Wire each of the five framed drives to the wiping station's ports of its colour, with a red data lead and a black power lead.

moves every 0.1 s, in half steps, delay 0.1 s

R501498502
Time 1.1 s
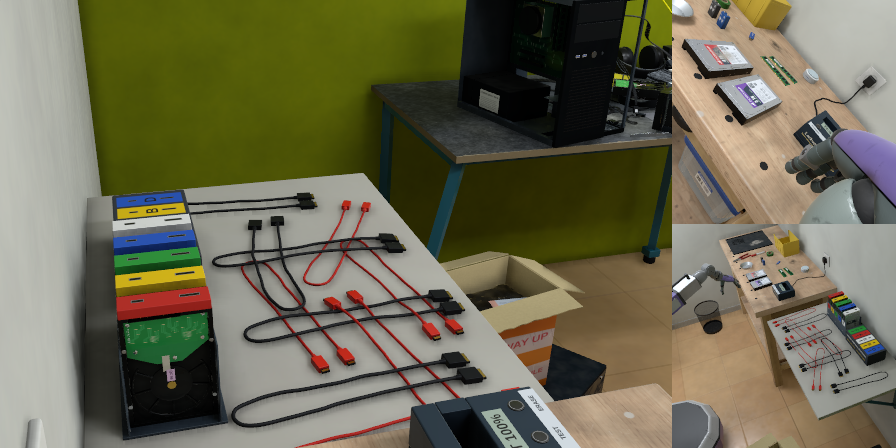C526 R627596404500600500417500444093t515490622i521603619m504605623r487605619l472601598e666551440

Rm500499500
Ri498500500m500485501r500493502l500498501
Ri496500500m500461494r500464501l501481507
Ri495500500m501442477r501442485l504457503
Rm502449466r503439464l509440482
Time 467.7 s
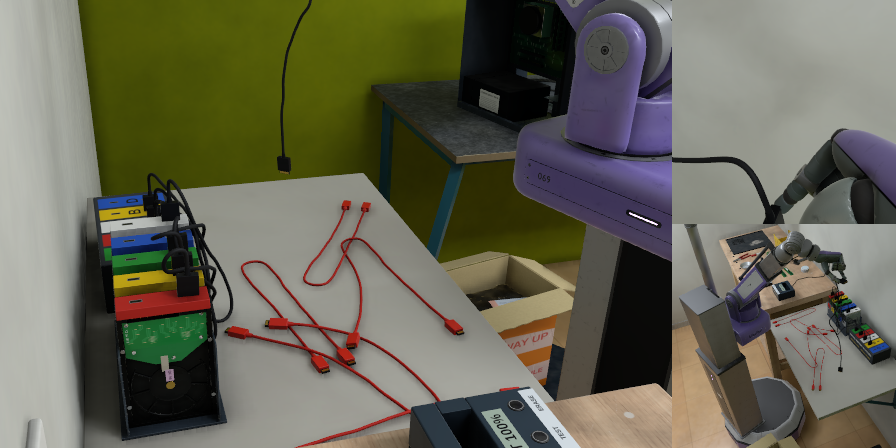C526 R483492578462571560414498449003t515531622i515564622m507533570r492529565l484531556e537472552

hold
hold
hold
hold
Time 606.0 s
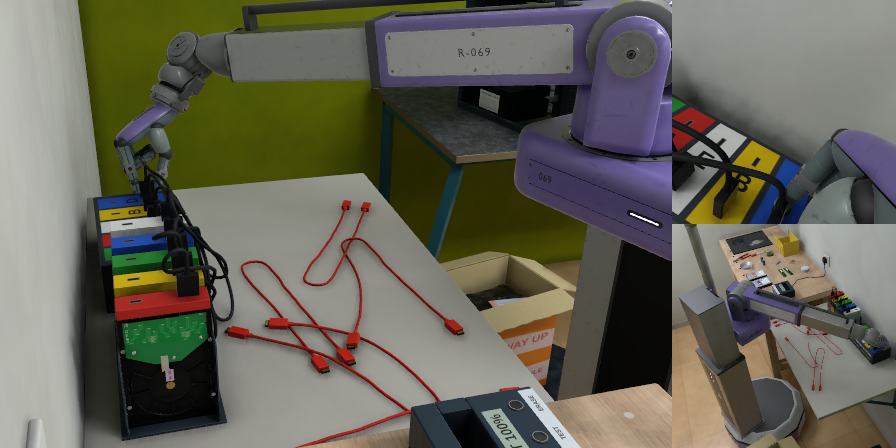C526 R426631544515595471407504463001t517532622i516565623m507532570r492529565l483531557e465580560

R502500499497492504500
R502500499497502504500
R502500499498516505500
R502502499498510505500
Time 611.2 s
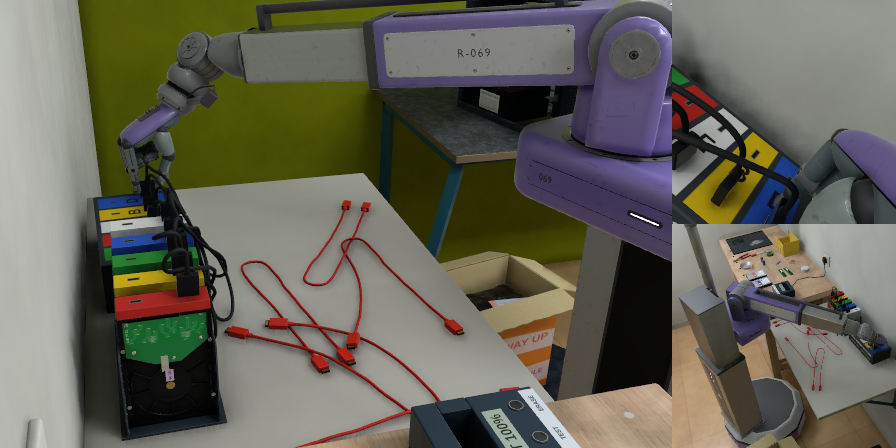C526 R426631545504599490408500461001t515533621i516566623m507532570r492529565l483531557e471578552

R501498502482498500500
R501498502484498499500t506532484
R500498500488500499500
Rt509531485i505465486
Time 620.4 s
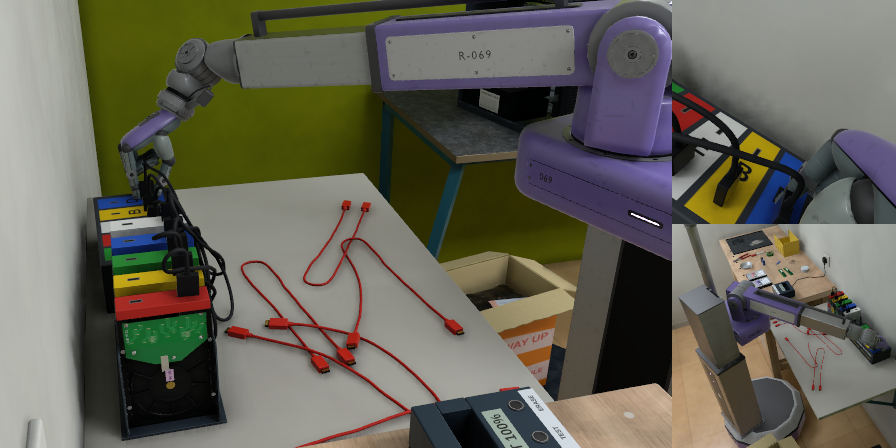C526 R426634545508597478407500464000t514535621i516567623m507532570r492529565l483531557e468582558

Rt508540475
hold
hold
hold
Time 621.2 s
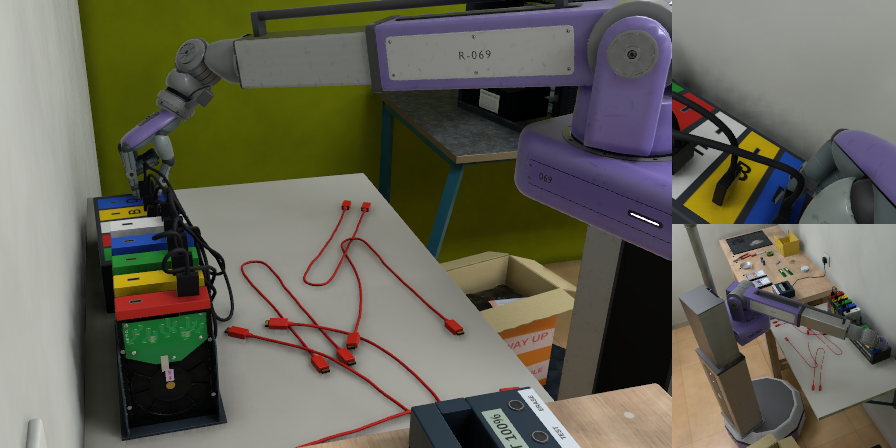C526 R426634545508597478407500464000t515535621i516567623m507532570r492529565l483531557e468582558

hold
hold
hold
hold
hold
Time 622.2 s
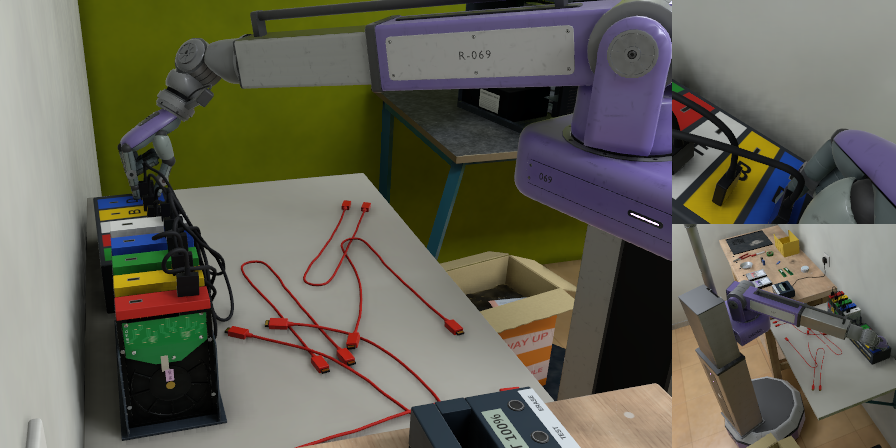C526 R426634545508597478407500464000t515535621i515567623m507532570r492529565l483531557e468582558

hold
R501502497t506537479i510451475
R501498497t506532484i509456480
R502492499t505528487i508460484
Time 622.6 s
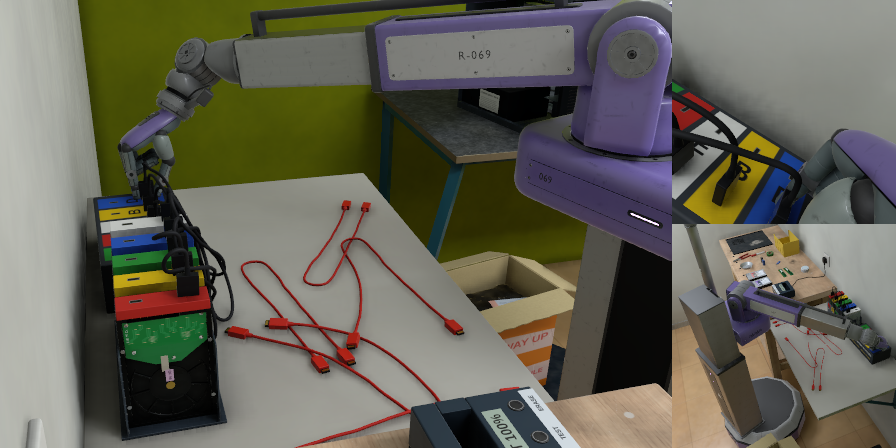C526 R426634545509597478407500464000t515535621i515567623m507532570r492529565l483531557e468581558

R503488501t504526488i507463486
R501480506507502501500t503527488i506467488
R497476512514506502500i505470489
R495476518521508503500t502527488i505471490
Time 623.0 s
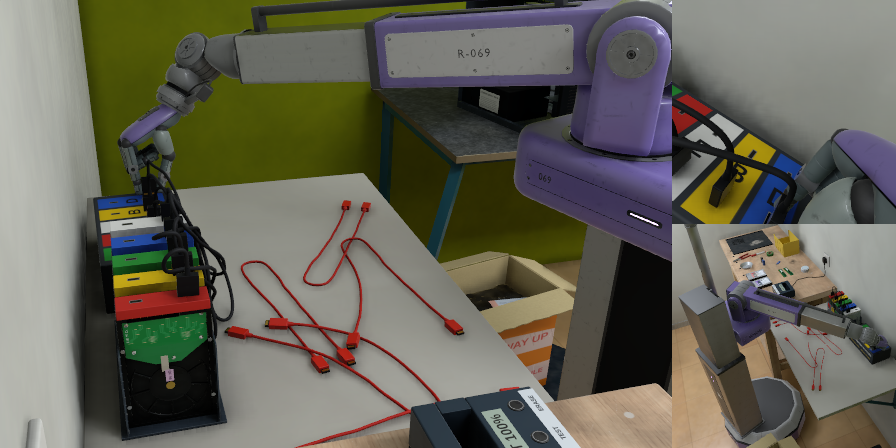C526 R426631546508598480406501465002t516531623i516564622m507532570r492529565l483531557e469579558

R495480522524508504500t502526489i504472490
R495486522529510504500
R498492523533512504500t503525489i503473490
R498498523537512503500
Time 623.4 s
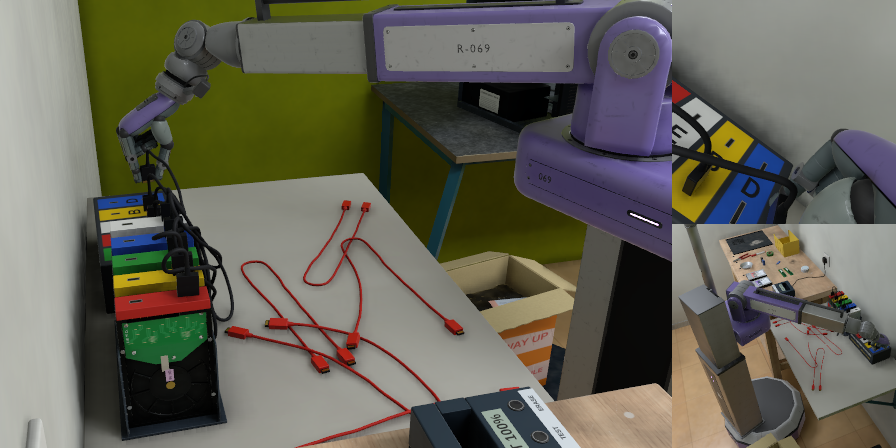C526 R425628551505600497404504471002t513531622i520563623m507532570r492529565l483531557e470574554

R498502523539512504500t507525490i501474491
R498508523540512505500
R501512522540514505500i504475492
R500514520537512504500
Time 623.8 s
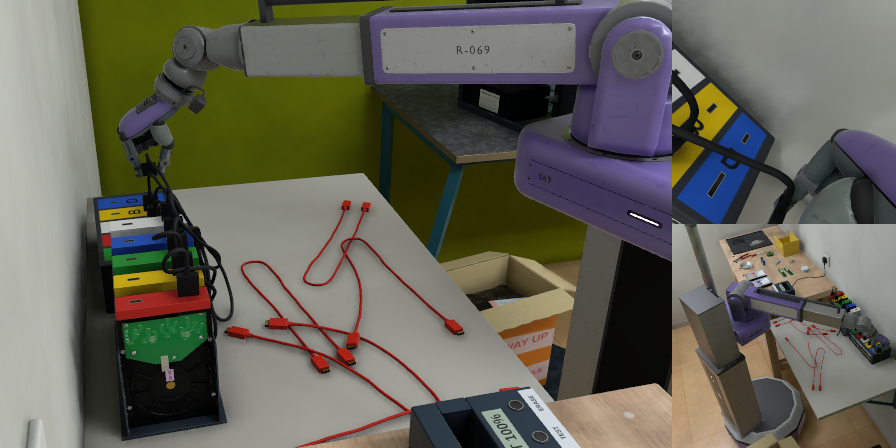C526 R424629557503597522402508481003t516530623i515563622m507532570r492529565l483531557e472573546

R500518518533510504500
R501522515529508504500
R503526512526508503500t502526490i504476492
R506528508523508502500
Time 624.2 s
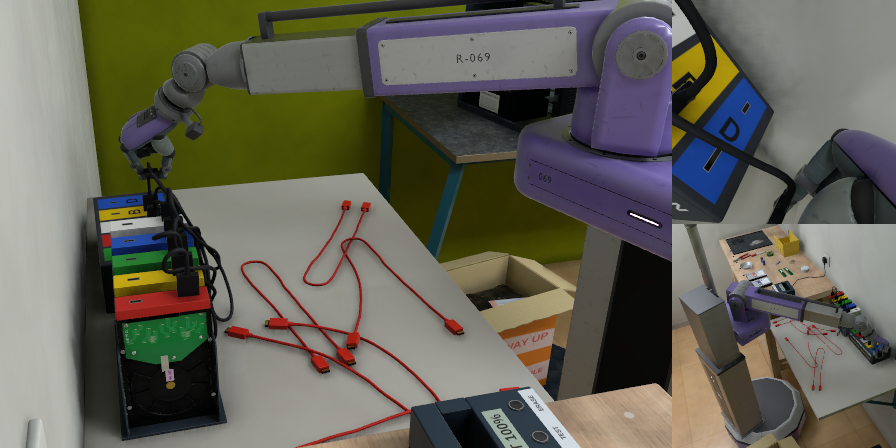C526 R424632561503591540401508489003t517530623i516563622m507532570r492529565l483531557e473578538

R507530506521508501500t502526489
R510534502519506502500
R509534500514504502500
R507532497512504501500
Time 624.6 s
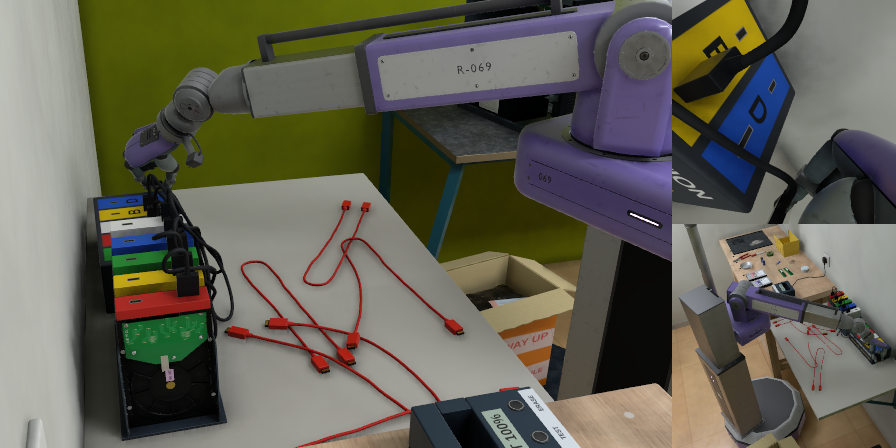C526 R425639563504584554400508495003t516530623i516563622m507532570r492529565l483531557e474586533

R507526497507504501500
R505516497504502500500
hold
hold
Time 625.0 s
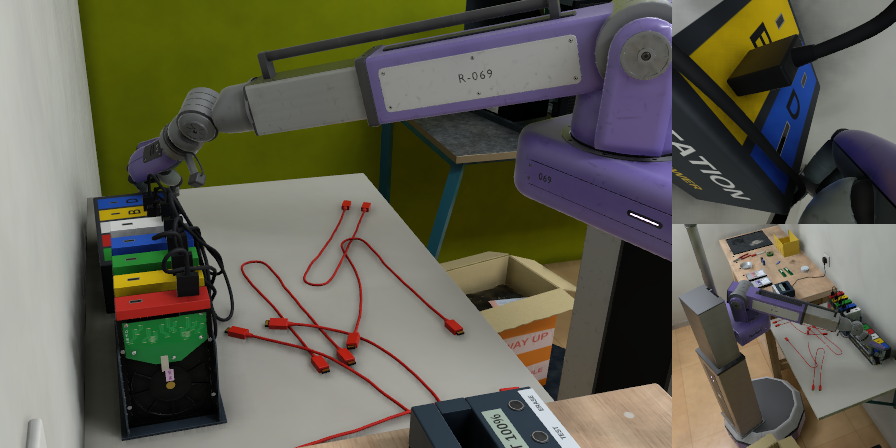C526 R427643562505581558400508498003t516530623i516563622m507532570r492529565l483531557e475591530

hold
Rt501513496i502487497
Rt501500500i499500500r500500501
Rt500499500i500501500r500501500
Rr500500499
Rt500500499i500501500r500500499
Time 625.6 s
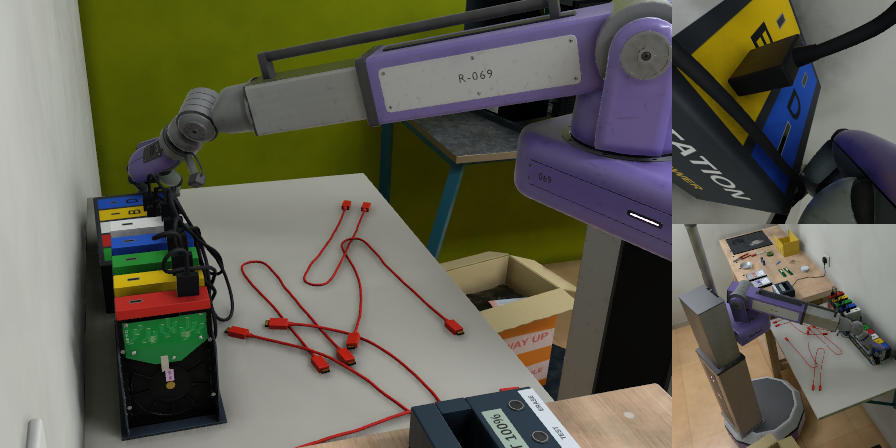C526 R427643562505581558400508498005t517528623i515565623m507532570r492529565l483531557e474591530

Rt500499499
Rt500495499i500505500m500500501r500500501l500500501
Rt499492499i500509500m500500503r499500505l500499505
Rt499493500m500502511r499499506l499500508
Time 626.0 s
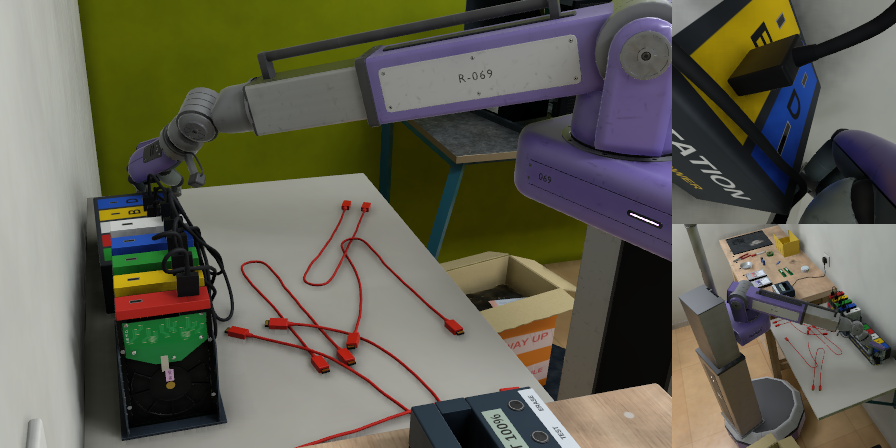C526 R427643562505581558400508498008t517527622i516566623m507532570r493529565l483531557e474591530

Rt499497500m500501507r499499506l500500506
Ri499501500m499503511r500500505l500502508
Rl500502506
Rm499502507r500501502
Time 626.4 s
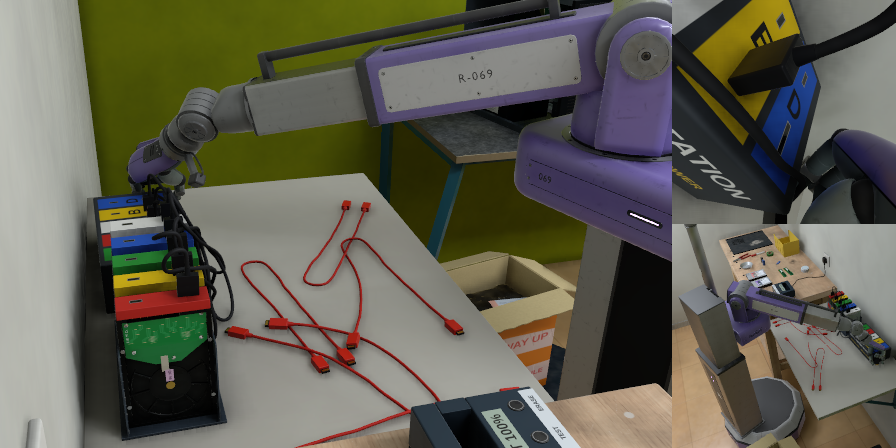C526 R427643563505581558400508498019t516521622i515575623m507534580r492528573l482530565e474591530

Rr500501501
R499496498499498498500m500501502r500501501l500501502
R498492496498496492500r500501501
R498488496496496486500r499501501
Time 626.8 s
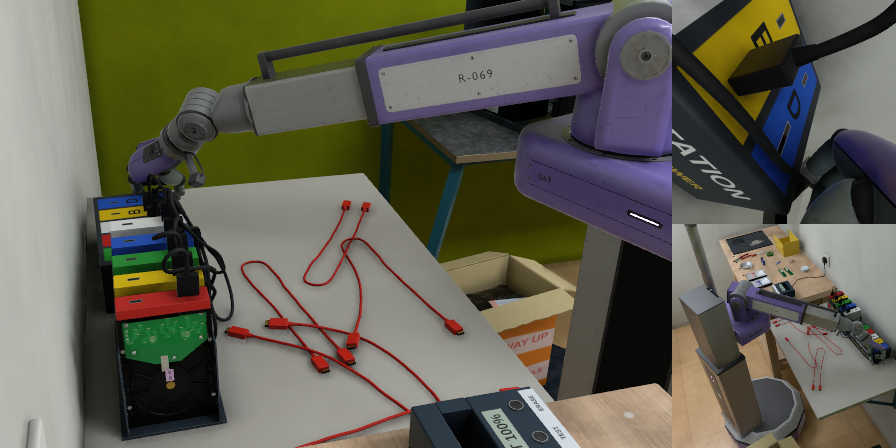C526 R426643562505582558400508497019t515521622i515574623m506536586r492530576l482532569e474591530

R497486495495496485500r499501501
R497486495494494483500
R495486494494494483500l501500501
R495486494494494483500
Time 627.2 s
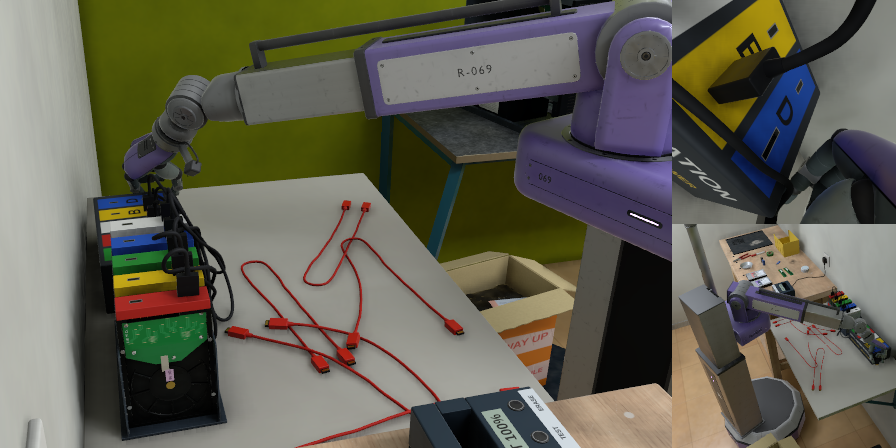C526 R426641561512582555402518494020t515521622i515574623m506536587r491531578l482532570e470587531

R497486493494494483500
R497484495494494483500
R497484495494494483500
R497488495495496485500
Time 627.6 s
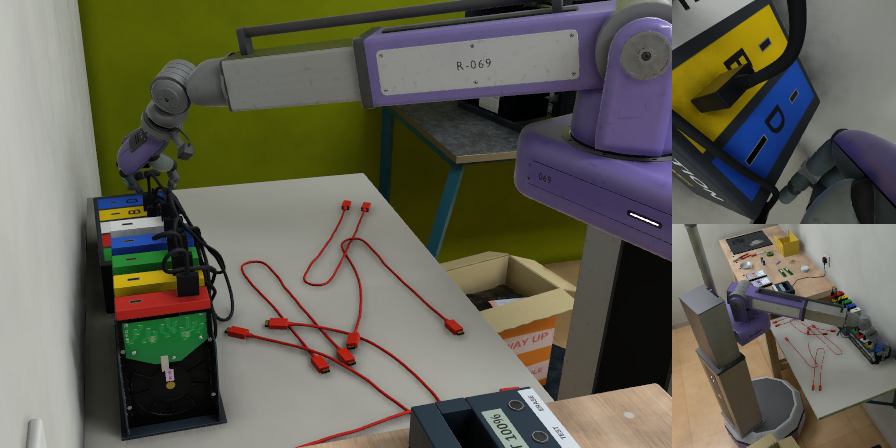C526 R425639560519583553405529489020t515521622i515574623m506536587r491531578l482532570e465582532

R498492496
hold
hold
R504506500499498503500t499502500
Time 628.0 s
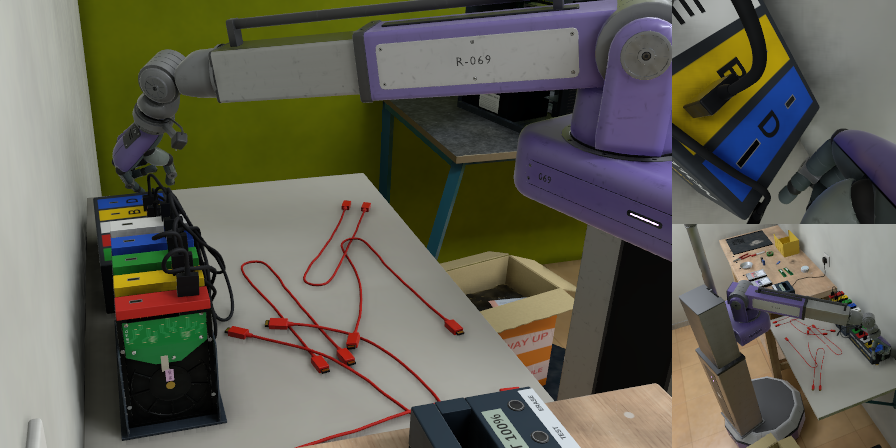C526 R425637560524583551407535486020t515521622i515574623m506536587r491531578l482532570e461580533

R506512499t499504500i500497500
R508516498497498504500t500503500
R506514499t500501500i501500500
R506514499497498504500t501507499i501494500m500500499r500500498l501500499
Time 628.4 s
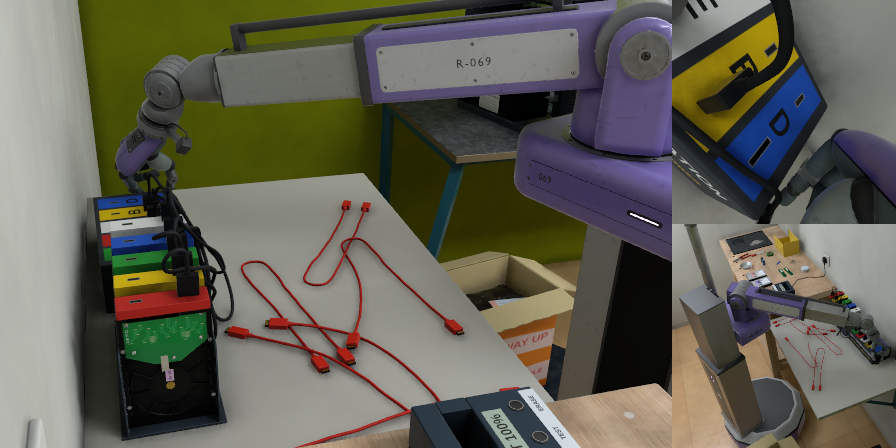C526 R426640559522584550407533485015t515524622i515572623m506536587r491531578l482532570e463582534

R506512499t500501500i500501500m500501500r500500499l500500501
Rt500501500i499501500m500500501l500500501
R502502499501500502500t499497500i499501500m500500501
Rt500498500
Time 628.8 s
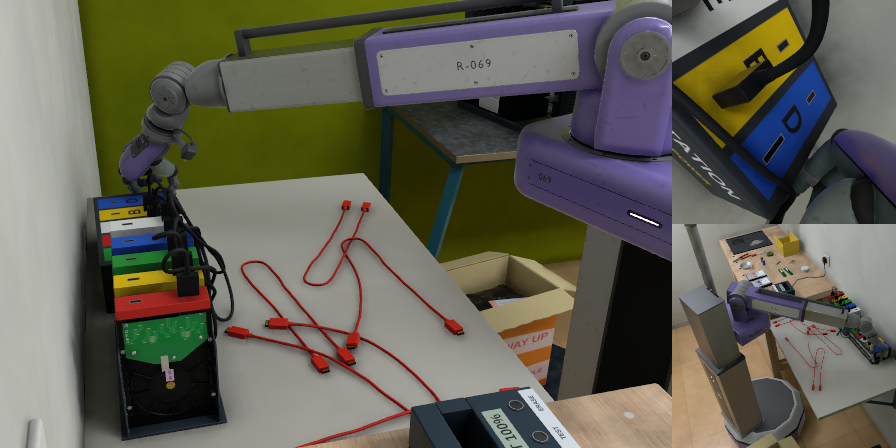C526 R427642560520584550407532484013t515526622i515572623m506537587r491531578l481532570e465584534

hold
hold
R503498496t500503500i500497500
Rt500504501i501495500
Ri501495500
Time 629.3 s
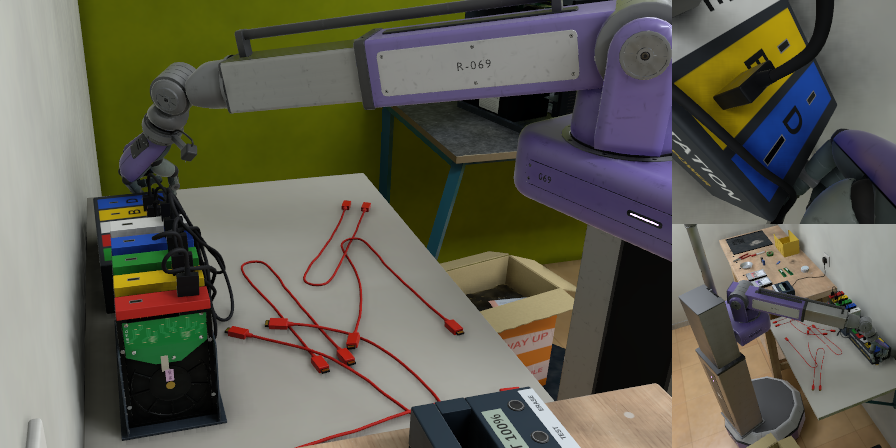C526 R427642559520584550407532484012t515526622i515570623m506536587r491531578l481532570e465584534

R501498497t500504500i501494499
Rt500505499i501494499
Rt500506500i501496500
R501494497t501510497i501493499m500499498r500499499l501500499
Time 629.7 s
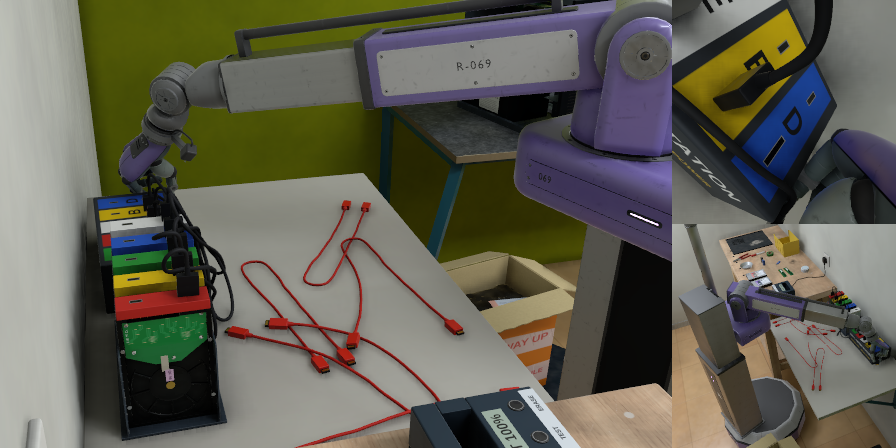C526 R427642559520584550407532484007t515529622i515565622m506536587r491531578l481532570e465584534

R501492497t502519493i503483496m500498496r500499496l502499497
R502484499t503525488i504472491m500498496l502499496
R502480499t502520491i503476493m500498496r500499496l502499496
R502484499t502516494i499479494m500498496r500499496l502500496
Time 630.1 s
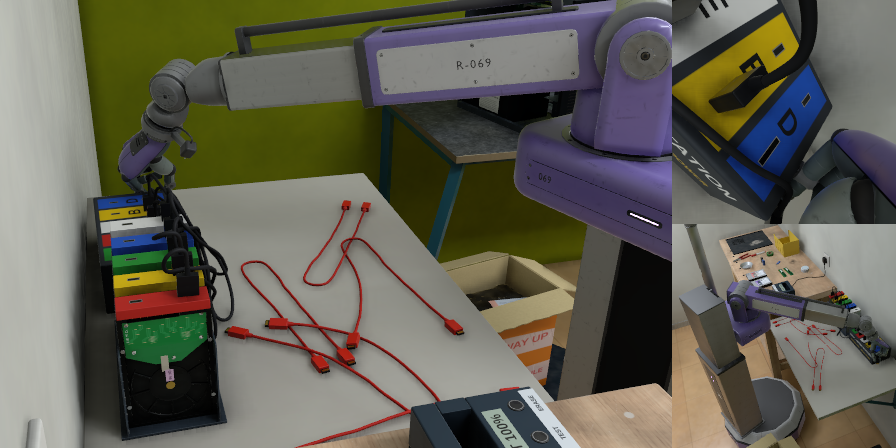C526 R427641559520584550407532484003t515533621i520566623m506535584r491531576l482531568e465583534

Rt506518493i495476492m500498496r500499496l502500496
Rt506512496i500485496m500499496r500499496l501500496
Rt504509497i502489498m501499496r500499496l501499496
Rt501510497m501499496r500499496l500500497
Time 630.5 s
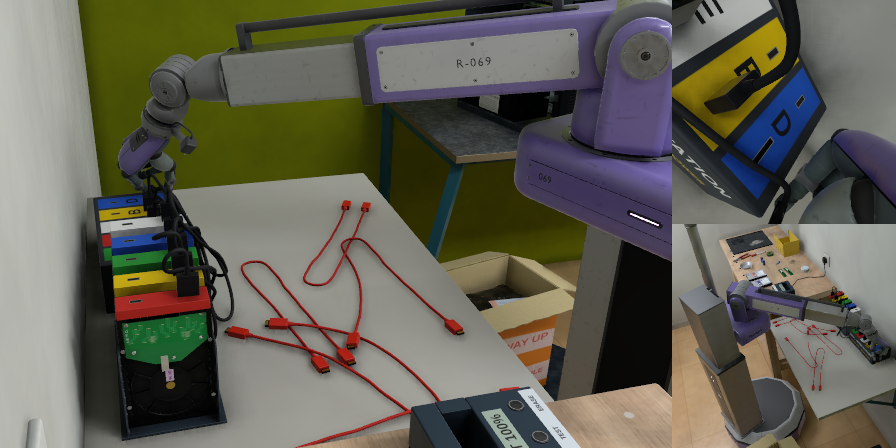C526 R427639559520584550407532484003t517531622i515565623m506533579r491529571l484531562e465582534

Rm500499496r500499496l500500497
Ri501490498m500499496r500499496
Rm500500496r500500496l500501498
R500494500497500499500t501517493i502485496
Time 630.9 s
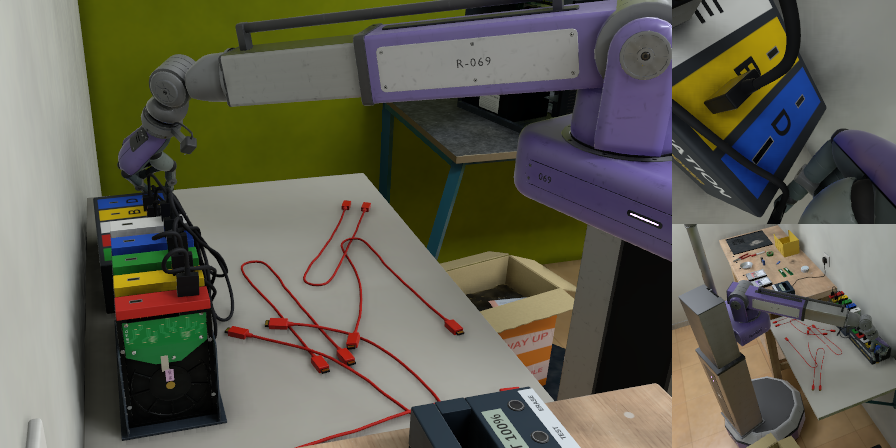C526 R427639559520584550407532484003t517530622i516564622m507531574r492528567l483530558e465582534

R497482504492500502500t501521492i503481495m500501498
R495472504486498502500i503480494m500501498r500501497
R495468504483498501500t501522492i504477493
R495470503481498502500
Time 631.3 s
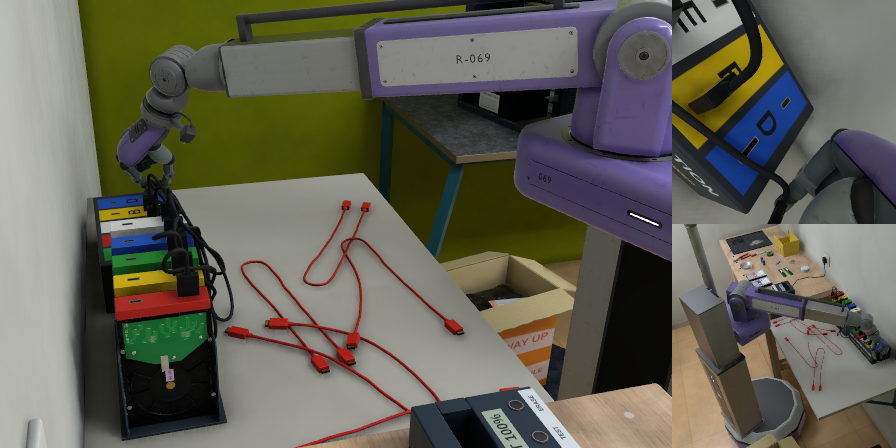C526 R426635559519587545406530481002t517531622i515564623m507533571r492529565l483531556e465579536

R496472502479498503500
R496472497477498502500
R499474494472498502500
R499474489470500503500
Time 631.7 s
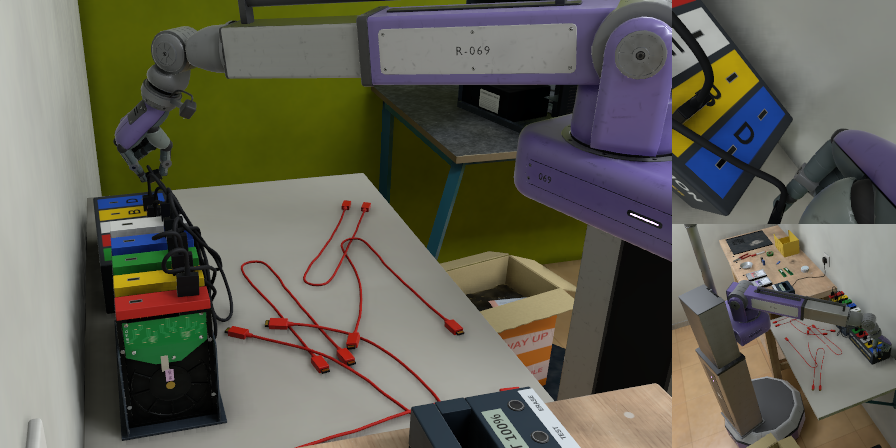C526 R425631559517592534406526477002t516531622i517564623m507533570r492529564l483531556e464573543

R500478487469500504500t502525490i503475492
R501480484467498505500t502523491i503477493
R503484483464496504500t503527488i504472490
R502486481464498504500t504531485i506467487
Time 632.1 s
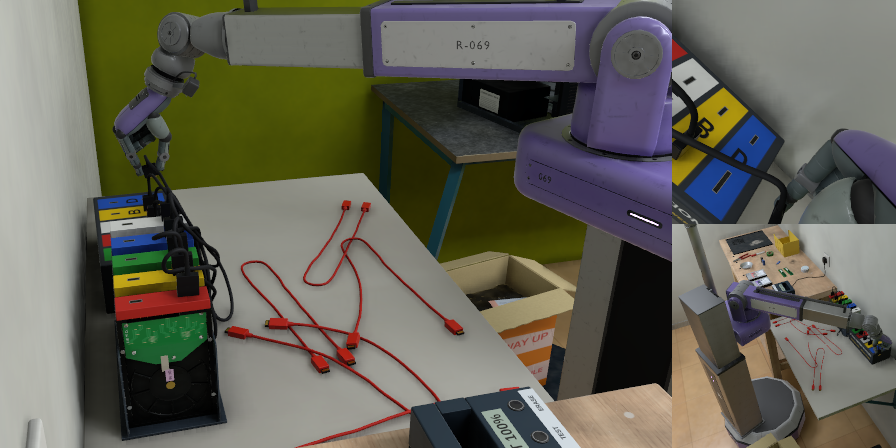C526 R425627555514598511406517470002t516532622i517565623m507533570r492529564l483531556e465570550

R503490483464498504500t505535482i506462483
R504496480467498505500t506538478i507459480
R506500480471498505500t505535482i507463484m500500499r500500498
R507506477475498503500
